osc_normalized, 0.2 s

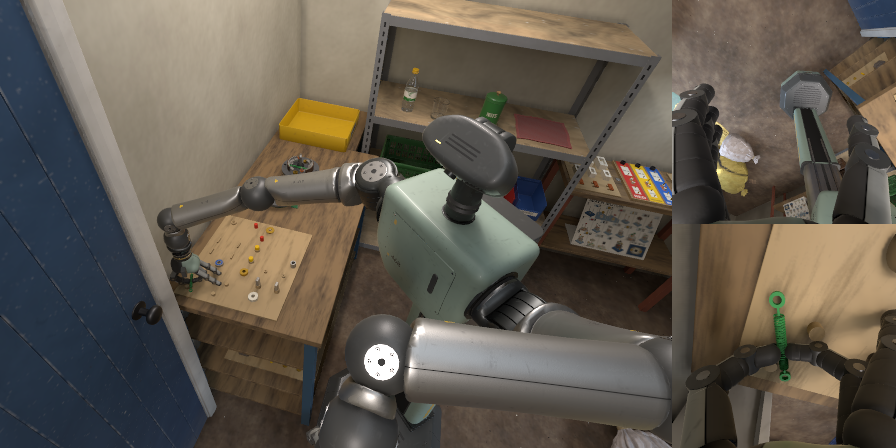R 550 -576 13, -1 1 -100, -95 31 1, 3, tips 0 -12 128, 23 93 137, 0 8 130, -23 93 137. L 494 265 508, 0 0 -100, 0 -100 0, 126, tips 0 76 145, 23 -74 147, 0 -74 147, -23 -74 147. Base. Camera 600 340 1135, -41 -59 -70, -86 51 8

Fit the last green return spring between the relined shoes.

[0.000, 0.001, 0.032, 0.000, 0.000, 0.000, 1.00, 0.000, 0.007, 0.000, 0.000, -0.018, 0.010, 0.000, 0.000, 0.000, 0.000, 0.000, 0.000, 0.000, 0.000, 0.000, 0.000, 0.000, 0.000, -1.00, 0.000, 0.000, 0.000, 0.000, 0.000, 0.000, 0.000, 0.000, 0.000, 0.000, 0.000, 0.000, 0.000, 0.000, 0.000]
